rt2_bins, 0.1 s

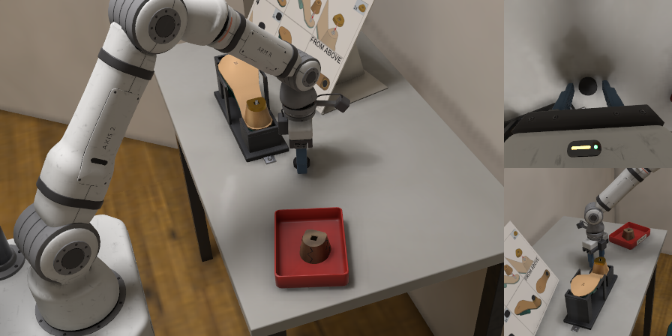R 564 190 16, -1 0 -100, -34 -94 0, 54. Camera 196 -874 957, 18 74 -65, 95 -30 -9

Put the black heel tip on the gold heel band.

0 128 128 128 128 128 128 223
